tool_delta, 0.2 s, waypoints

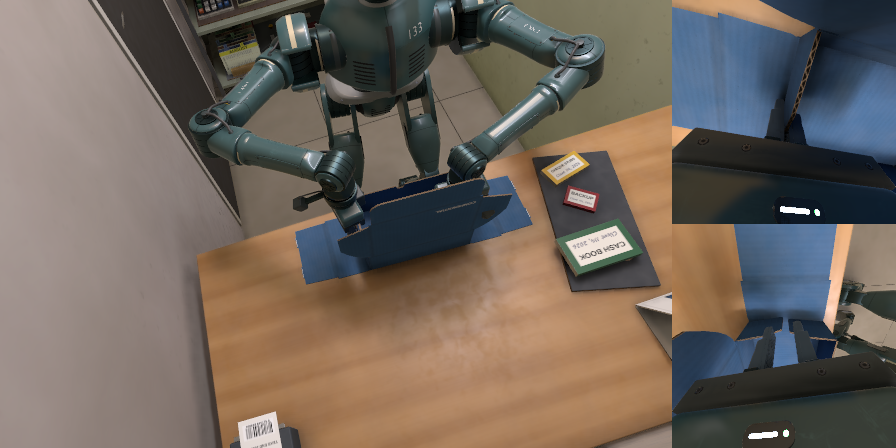R -87 870 476, 0 100 -1, -43 1 90, 26. L 171 956 538, 1 100 0, -97 1 -23, 3. Base. Camera 971, -11 87 48, 99 13 0

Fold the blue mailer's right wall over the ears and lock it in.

R530506509498500468474 L500499516504500500497 B500500500
